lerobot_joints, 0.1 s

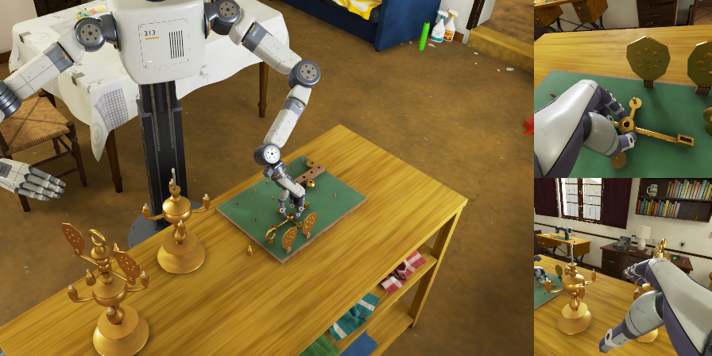R joints 32 63 -14 69 130 -76 -40, 551 -425 1178, 2 69 -72, 79 44 44, 96, tips 15 -12 123, 21 106 124, 4 106 125, -13 107 122, -28 104 102. L joints 50 44 -89 89 13 -67 139, 587 282 854, 32 -20 -92, -52 -86 0, 12, tips 15 -26 124, 15 -63 125, 7 -44 70, -9 -40 62, -21 -39 56. Torso joints 843. Base. Camera 1721 -324 2156, -68 31 -66, 38 93 4
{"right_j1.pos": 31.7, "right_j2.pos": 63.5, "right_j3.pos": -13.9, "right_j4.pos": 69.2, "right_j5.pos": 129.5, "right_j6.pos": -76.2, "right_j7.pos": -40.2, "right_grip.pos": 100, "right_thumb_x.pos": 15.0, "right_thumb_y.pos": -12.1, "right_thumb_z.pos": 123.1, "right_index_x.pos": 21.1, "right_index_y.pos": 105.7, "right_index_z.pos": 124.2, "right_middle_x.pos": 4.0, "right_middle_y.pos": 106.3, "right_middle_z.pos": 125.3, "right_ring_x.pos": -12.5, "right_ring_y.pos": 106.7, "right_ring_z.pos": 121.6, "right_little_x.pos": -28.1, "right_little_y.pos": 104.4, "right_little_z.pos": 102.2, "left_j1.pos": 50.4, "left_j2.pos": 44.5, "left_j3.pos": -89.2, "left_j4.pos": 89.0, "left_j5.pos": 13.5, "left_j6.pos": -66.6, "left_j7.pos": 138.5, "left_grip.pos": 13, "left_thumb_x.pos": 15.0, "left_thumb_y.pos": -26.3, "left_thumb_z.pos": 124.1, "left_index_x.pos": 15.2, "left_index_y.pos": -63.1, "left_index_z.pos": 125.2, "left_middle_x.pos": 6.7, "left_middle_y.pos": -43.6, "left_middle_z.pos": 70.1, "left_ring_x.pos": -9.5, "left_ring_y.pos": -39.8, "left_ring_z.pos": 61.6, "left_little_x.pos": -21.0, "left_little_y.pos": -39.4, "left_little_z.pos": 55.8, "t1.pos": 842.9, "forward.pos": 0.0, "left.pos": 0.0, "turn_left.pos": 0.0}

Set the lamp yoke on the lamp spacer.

{"right_j1.pos": 31.5, "right_j2.pos": 63.5, "right_j3.pos": -13.8, "right_j4.pos": 69.3, "right_j5.pos": 129.6, "right_j6.pos": -76.2, "right_j7.pos": -40.3, "right_grip.pos": 100, "right_thumb_x.pos": 14.9, "right_thumb_y.pos": -12.0, "right_thumb_z.pos": 123.1, "right_index_x.pos": 21.1, "right_index_y.pos": 105.6, "right_index_z.pos": 124.3, "right_middle_x.pos": 3.9, "right_middle_y.pos": 106.3, "right_middle_z.pos": 125.3, "right_ring_x.pos": -12.6, "right_ring_y.pos": 106.7, "right_ring_z.pos": 121.6, "right_little_x.pos": -28.1, "right_little_y.pos": 104.3, "right_little_z.pos": 102.2, "left_j1.pos": 53.4, "left_j2.pos": 46.9, "left_j3.pos": -88.9, "left_j4.pos": 94.1, "left_j5.pos": 16.1, "left_j6.pos": -69.2, "left_j7.pos": 136.2, "left_grip.pos": 0, "left_thumb_x.pos": 16.0, "left_thumb_y.pos": -38.4, "left_thumb_z.pos": 120.5, "left_index_x.pos": 17.0, "left_index_y.pos": -50.9, "left_index_z.pos": 121.6, "left_middle_x.pos": 6.7, "left_middle_y.pos": -43.6, "left_middle_z.pos": 67.1, "left_ring_x.pos": -9.4, "left_ring_y.pos": -39.8, "left_ring_z.pos": 58.6, "left_little_x.pos": -21.0, "left_little_y.pos": -40.4, "left_little_z.pos": 53.8, "t1.pos": 843.5, "forward.pos": -0.1, "left.pos": 0.0, "turn_left.pos": 0.0}
